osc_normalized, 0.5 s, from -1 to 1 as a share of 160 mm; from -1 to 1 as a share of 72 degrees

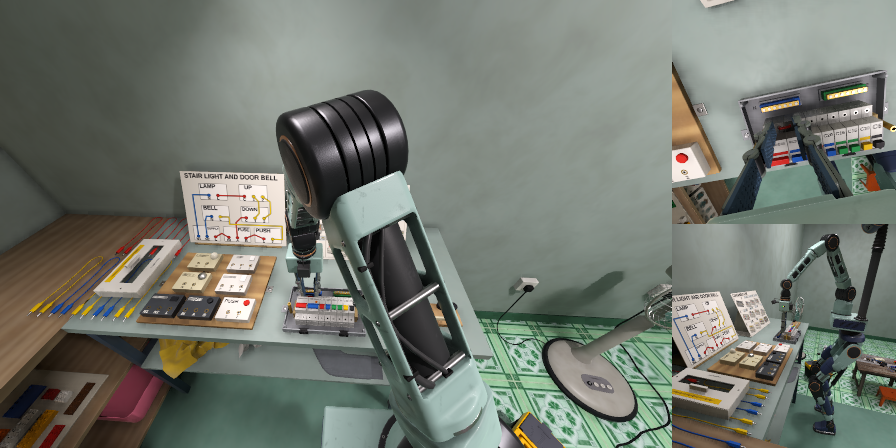R 404 242 72, -4 0 -100, 5 -100 0, 29. Base. Camera 5 139 695, 76 4 -65, 5 -100 0

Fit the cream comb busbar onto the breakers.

[-0.003, -0.002, 0.115, 0.002, -0.024, 0.001, 0.58, 0.000, 0.000, 0.000]
